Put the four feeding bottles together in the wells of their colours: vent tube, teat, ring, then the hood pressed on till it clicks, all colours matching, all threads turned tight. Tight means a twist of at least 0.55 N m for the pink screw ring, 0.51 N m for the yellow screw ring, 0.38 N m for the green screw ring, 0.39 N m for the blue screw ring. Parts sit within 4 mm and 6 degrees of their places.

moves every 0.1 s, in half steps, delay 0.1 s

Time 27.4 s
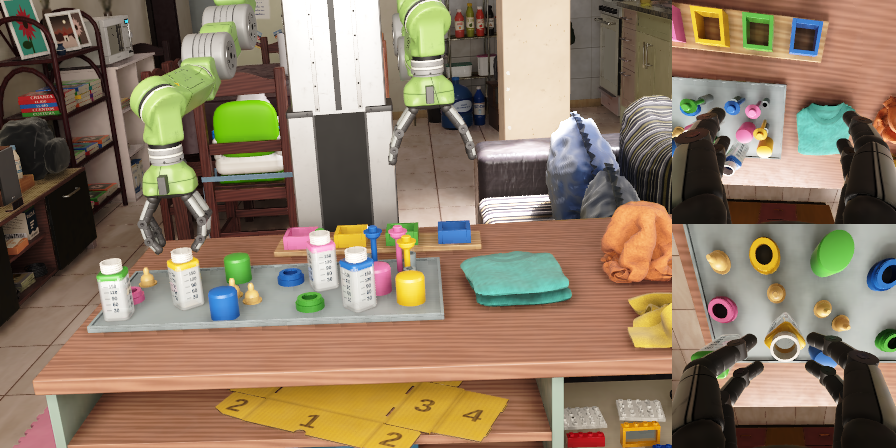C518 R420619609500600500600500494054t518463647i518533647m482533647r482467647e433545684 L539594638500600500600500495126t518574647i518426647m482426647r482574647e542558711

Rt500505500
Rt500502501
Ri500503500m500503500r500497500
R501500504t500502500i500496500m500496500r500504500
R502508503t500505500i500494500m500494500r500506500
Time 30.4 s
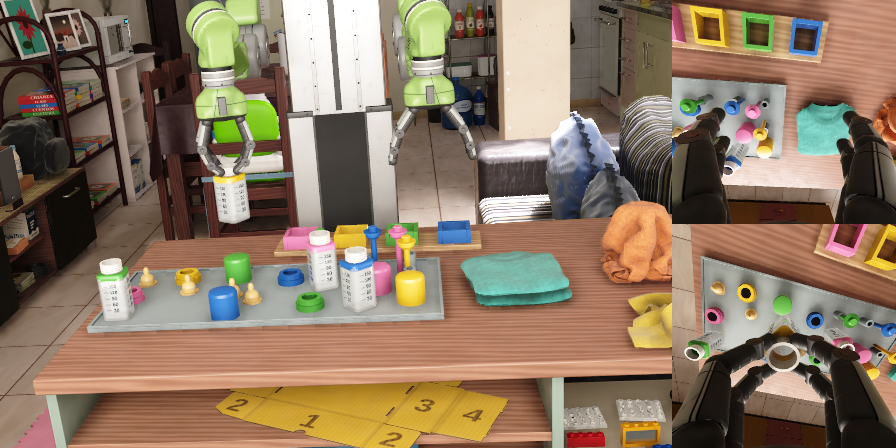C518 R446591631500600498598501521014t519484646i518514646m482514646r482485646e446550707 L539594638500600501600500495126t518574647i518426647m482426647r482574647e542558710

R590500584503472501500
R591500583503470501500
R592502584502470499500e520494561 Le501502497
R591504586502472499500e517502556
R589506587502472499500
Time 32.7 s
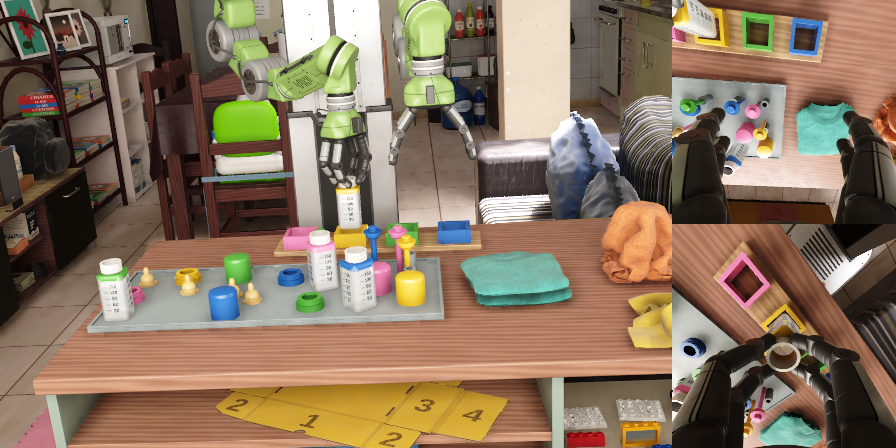C518 R498614678500600500572500569014t519484646i518514646m482514646r482485646e456566741 L539594638500600500600500495126t518574647i518426647m482426647r482574647e542558710

Ri501482492m501482492r501520491
Ri501482492m501482492r501520491
Ri501482492m501482492r501520491
R498500501i501482492m501482492r501520491
Ri501482492m501482492r501520491
R498498501i501482492m501482492r501520491
Ri502482492m502482492r502520491
Ri502482492m502482492r502520491
Ri502482492m502482492r502520491
R499500503i502482492m502482492r502520491
R501502502500502500500i502482492m502482492r502520491
R500504500i502482492m502482492r502520491
R500506500i502482492m502482492r502520491
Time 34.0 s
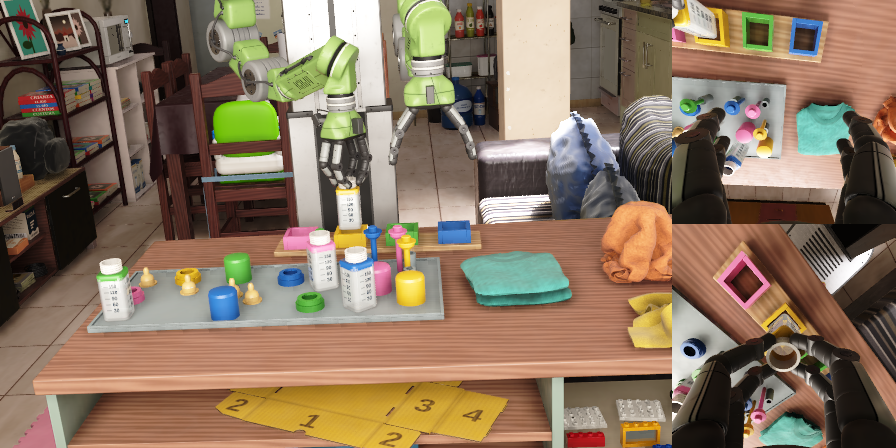C518 R498615677500600500572500569014t519484646i518514646m482514646r482485646e456566741 L539594638500600500600500495126t518574647i518426647m482426647r482574647e542558710

R499508503i502482492m502482492r502520491
R499510503i502482492m502482492r502520491
R499510503i502482492m502482492r502520491
R498508501i502482492m502482492r502520491
R498508501i502482492m502482492r502520491
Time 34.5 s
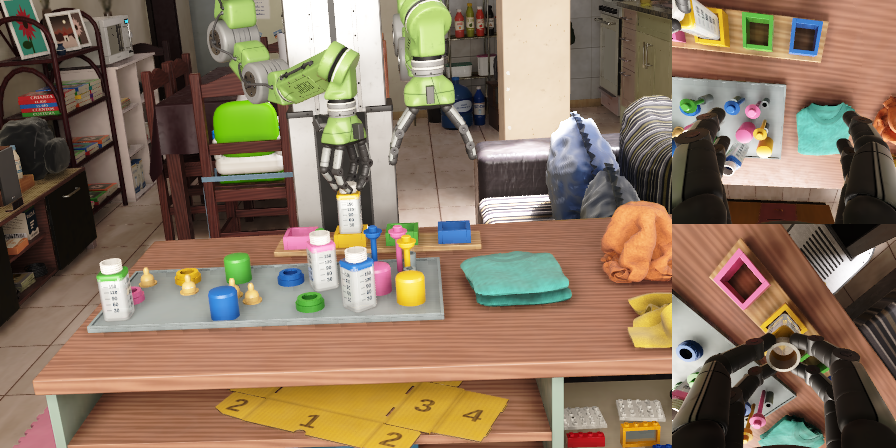C518 R498617677500600500573500569014t519484646i518514646m482514646r482485646e456568741 L539594638500600500600500495126t518574647i518426647m482426647r482574647e542558710

R499508503i502482492m502482492r502520491
R499508503i502482492m502482492r502520491
R499508503i502482492m502482492r502520491
R498508501i502482492m502482492r502520491
R498508501i502482492m502482492r502520491
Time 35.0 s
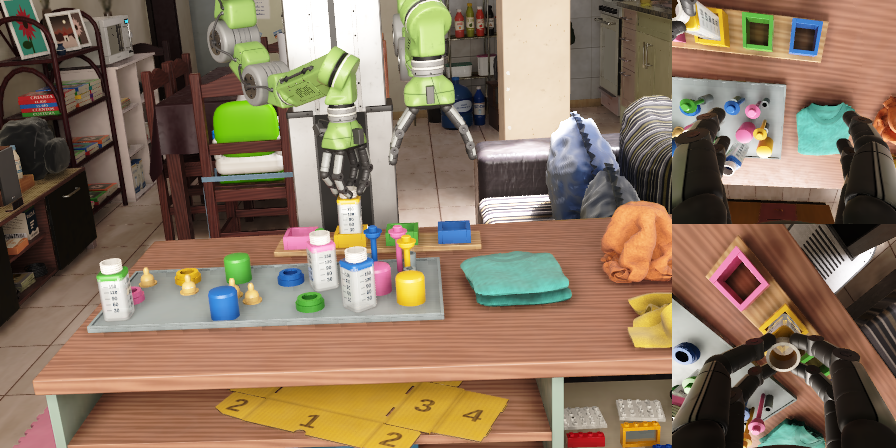C518 R498620677500600500573500569014t519484646i518514646m482514646r482485646e455569741 L539594638500600500600500495126t518574647i518426647m482426647r482574647e542558710

R498508501i502482492m502482492r502520491
R499510503i502482492m502482492r502520491
R501510502i502482492m502482492r502520491
R501508502i502482492m502482492r502520491
R499506503i502482492m502482492r502520491
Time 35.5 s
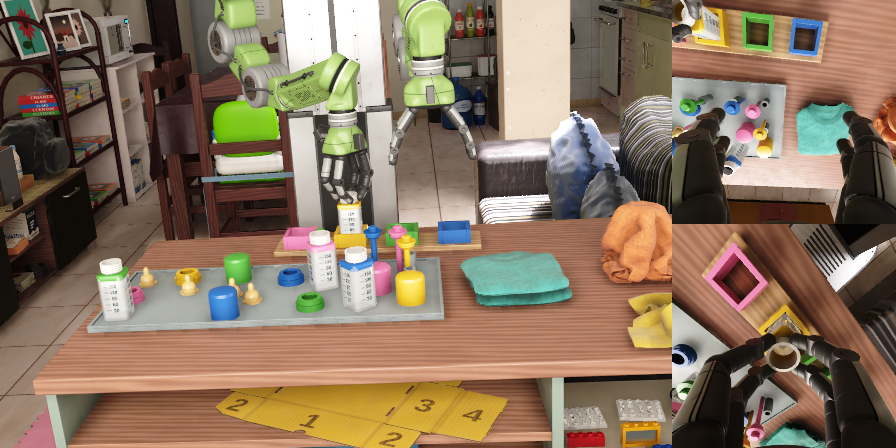C518 R498623677500600500573500569014t519484646i518514646m482514646r482485646e455570741 L539594638500600500600500495126t518574647i518426647m482426647r482574647e542558710

Ri502482492m502482492r502520491
Ri502482492m502482492r502519491
Rt498512495i502482493m502482492r502519492
R498500501i502482493m502482492r502519492
Ri502482493m502482492r502519492
Rt499509496i502486494m502486494r502515494
Rt500503499i501495499m501495499r501505499
Rt500499500i500501500m500501500r500499500
Rt500499500i500501500r500499500
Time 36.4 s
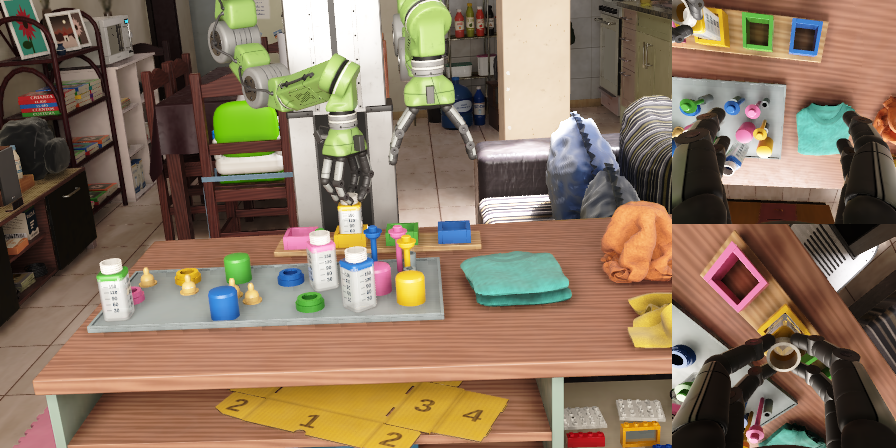C518 R498623677500600500573500569016t518483646i518515647m482515647r482484647e455570741 L539594638500600500600500495126t518574647i518426647m482426647r482574647e542558710

R498500501500498500500t500498500i500501500m500501500r500499500
R498496501t500498500i500502500m500501500r500498500
R498490501t500494500i500507500m500507500r500493500
R499474498t500487500i500514499m500515499r500486499
R496458491i500515500m500516500r500486500
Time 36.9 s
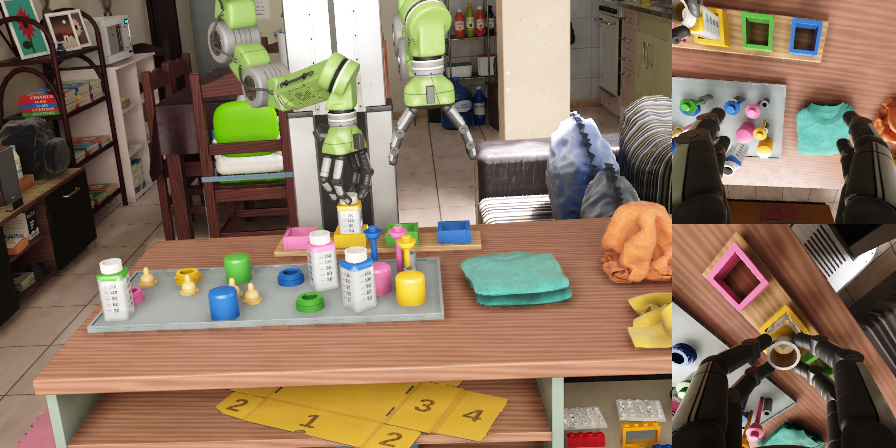C518 R498622677500600500572500569026t519478646i518520647m482520647r482479647e455570741 L539594638500600500600500495126t518574647i518426647m482426647r482574647e542558710

R490450461t500493500i500510500m500510500r500491500
R483454429i500504500
R477476404
R475500393500502500500
R473512390
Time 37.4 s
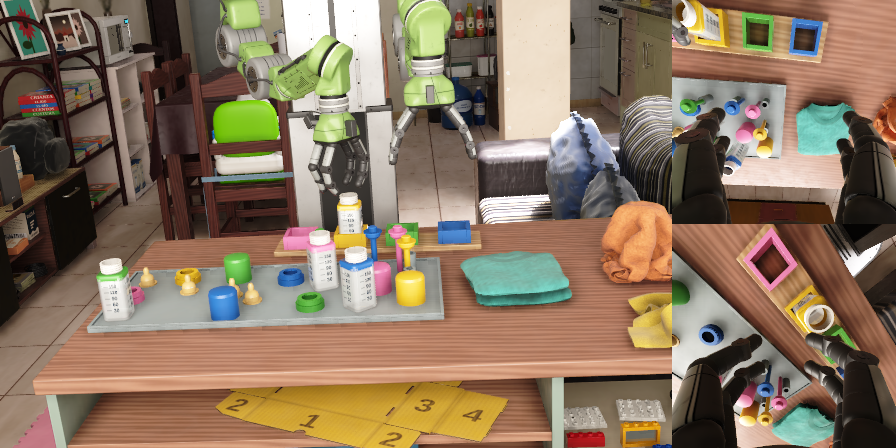C518 R494613660500600500572500569047t519468646i518532646m482532646r482468646e459564730 L539594638500600500600500495126t518574647i518426647m482426647r482574647e542558710

R473514390
R471516391497502499500
R472514393
R475514401
R479512413496502501500
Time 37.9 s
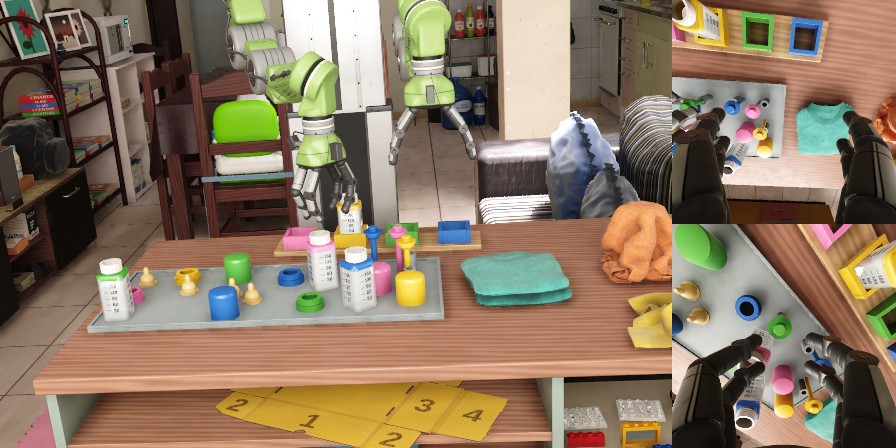C518 R486617630500600501573499568047t519468646i518532646m482532646r482468646e462558706 L539594638500600500600500495126t518574647i518426647m482426647r482574647e542558710

R485508440
R491504465
R495502486
hold
hold
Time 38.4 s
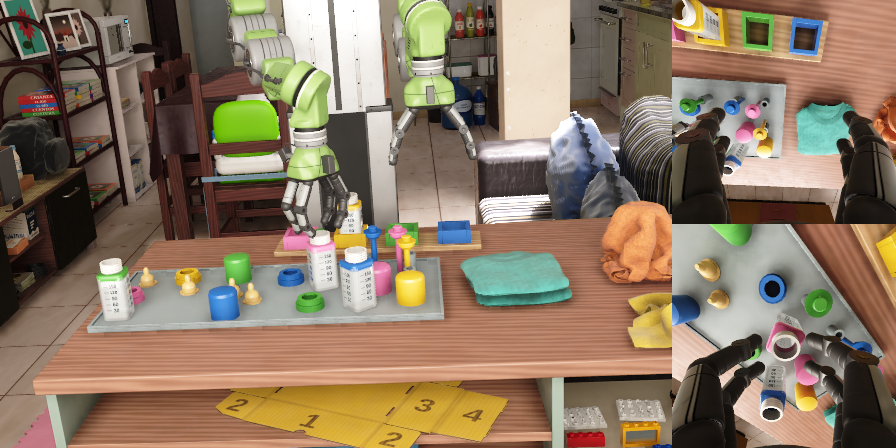C518 R483619618500600500574500568047t519468646i518532646m482532646r482468646e463551693 L539594638500600500600500495126t518574647i518426647m482426647r482574647e542558710

hold
hold
hold
hold
hold
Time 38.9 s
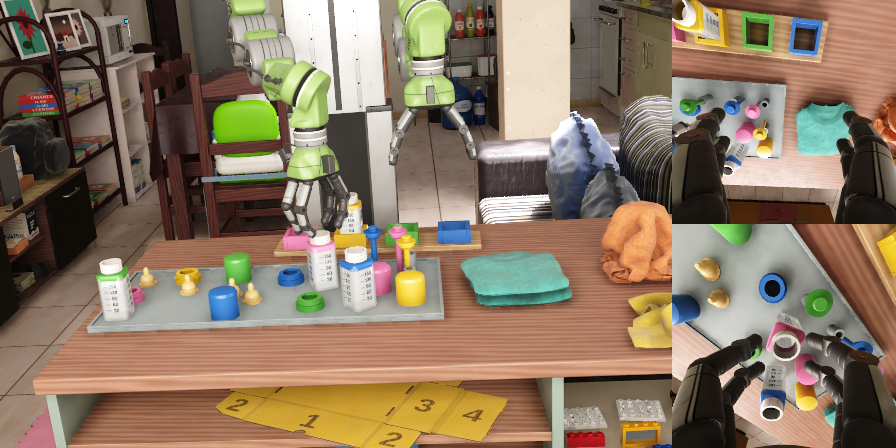C518 R483619618500600500574500568047t519469646i518532646m482532646r482468646e463551693 L539595638500600501600500495126t518574647i518426647m482426647r482574647e542558710

hold
hold
hold
R498498504
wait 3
R499506506t500504500i500495500m500495500r500505500
R499516506
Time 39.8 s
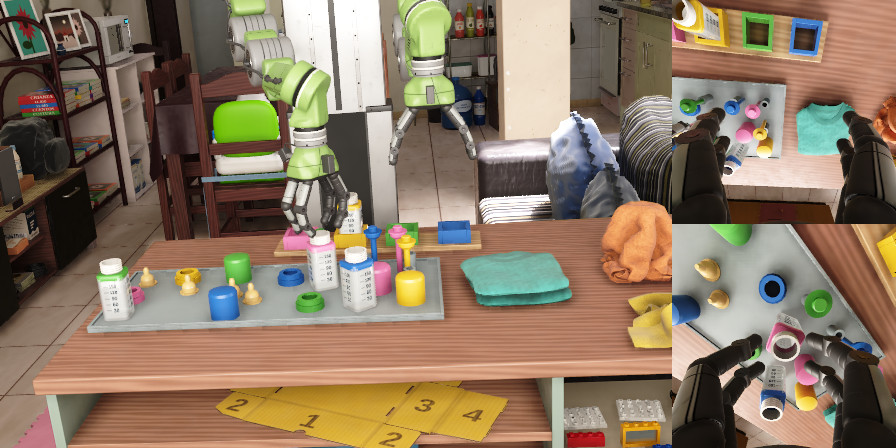C518 R483619618500600499574500568047t519469646i518532646m482532646r482468646e463551693 L539594638500600500600500495126t518574647i518426647m482426647r482574647e542558710

R499518506e501498494
R499514503t500504500i500496500m500495500r500505500e501494494
R499510503i500496500m500495500r500505500
R499506503t500504500i500496500
Rt500504500i500496500m500495500r500505500
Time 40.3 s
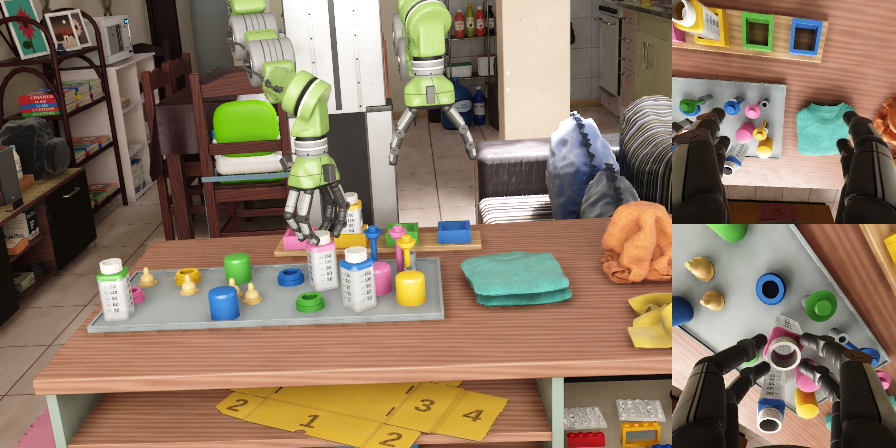C518 R483623619500600500574500568034t519475646i518525646m482524646r482476646e463551693 L539595638500600500600500495126t518574647i518426647m482426647r482574647e542558710

Ri500496500m500495500r500504500
R498498504t500504500i500496500r500504500
Rt500504500i500496500m500495500r500505500
Ri500496500m500495500
Rt500504500i500496500m500498500r500501500
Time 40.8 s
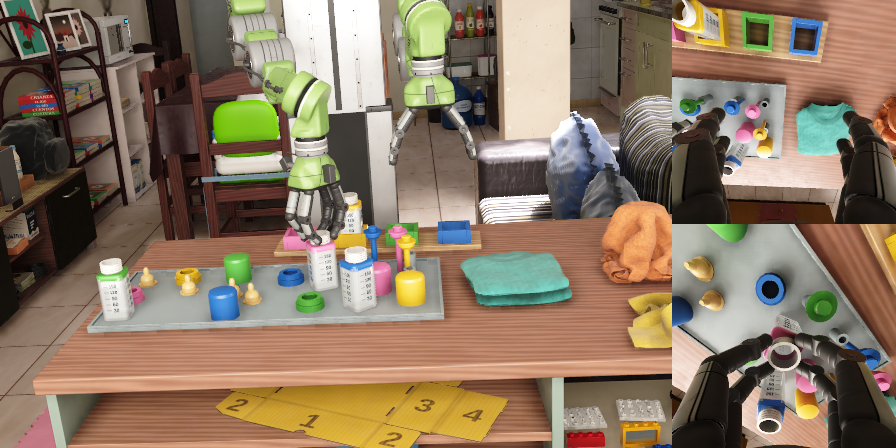C518 R483623619500600500574500568023t519481646i518520646m482519647r482481647e463552693 L539594638500600500600500495126t518574647i518426647m482426647r482574647e542558710

Rt500504501i500496501m500501500r500499500
R499494503t500499501i500496501
R501474504t500502499i500495498m500493498r500507498
R499448506t500506497i500489495m500487496r500513496
R500414510500502500500i500493496m500489497r500511497
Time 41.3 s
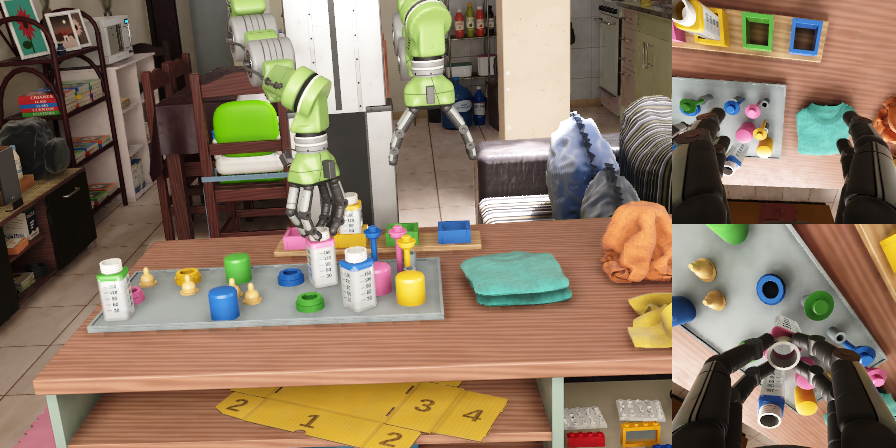C518 R483620619500600500574500568018t519482647i518516647m482517646r482482647e463551694 L539595638500600501600500495126t518574647i518426647m482426647r482574647e542558710

R501390519502504499500t500507497i500492496m500490496r500511496
R504386541502508499500t500508497i500490496m500488495r500513495
R506398564501512502500t500509497i500488496m500486495r500515495
R504428594501518502500t499510496i500486495m500484494r500516494
R497460616503522501500t499511496i500485494m500483493r500518493
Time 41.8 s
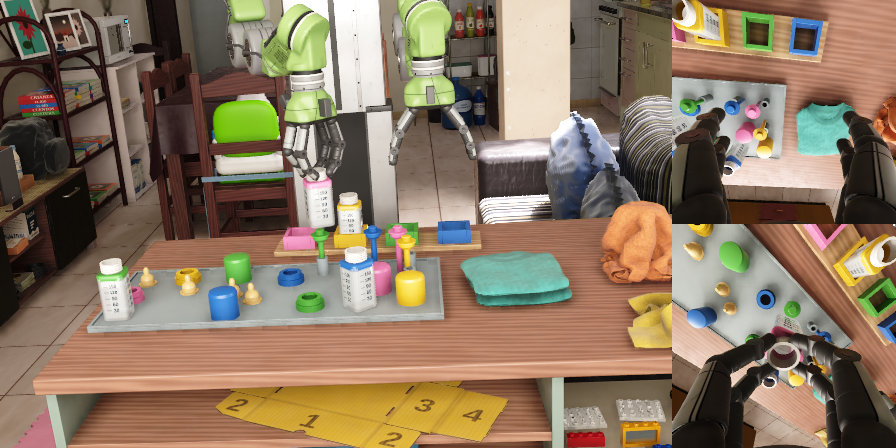C518 R485593629500600498579501562014t519485646i518515646m482516646r482484646e462546701 L539595638500600501600500495126t518574647i518426647m482426647r482574647e542558710

R488490627503524501500t499511495i500483493m500482492r500518492e476518599 Le499502496
R478506627503524501500i500484493
R469514624503524501500
R460520618503524501500e463538598
R454534609504524499500e463546594 Le501500497
